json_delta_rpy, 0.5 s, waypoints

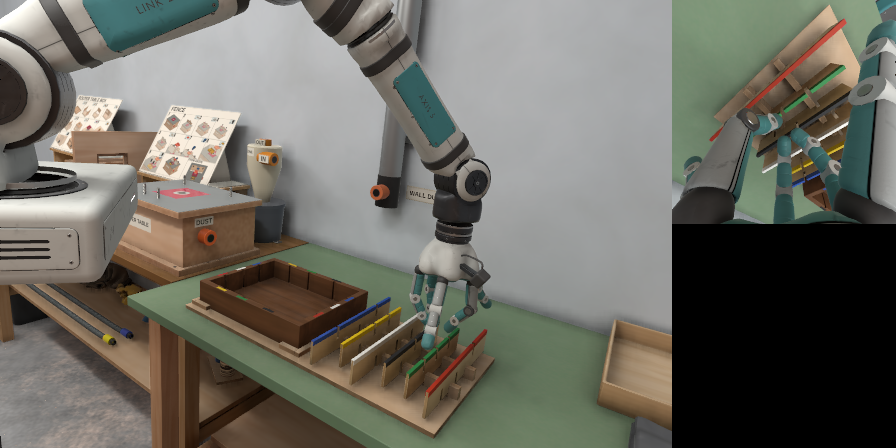R 668 32 114, 0 -1 -100, -53 85 0, 18, tips 0 -17 147, 112 -36 130, 10 14 147, -10 14 147, -112 -36 130. Camera 257 -583 456, 31 92 -25, 95 -29 8

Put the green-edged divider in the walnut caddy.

{"arm": {"position": {"x": -9.6, "y": -7.2, "z": -25.6}, "rotation": {"roll": 0.4, "pitch": 0.2, "yaw": 4.4}, "thumb": {"thumb_x": 0.0, "thumb_y": -0.4, "thumb_z": 0.1}, "index": {"index_x": 1.1, "index_y": -0.3, "index_z": -1.1}, "middle": {"middle_x": 0.4, "middle_y": -0.5, "middle_z": 0.2}, "ring": {"ring_x": -0.4, "ring_y": -0.5, "ring_z": 0.2}, "little": {"little_x": -1.0, "little_y": -0.3, "little_z": -1.0}}}
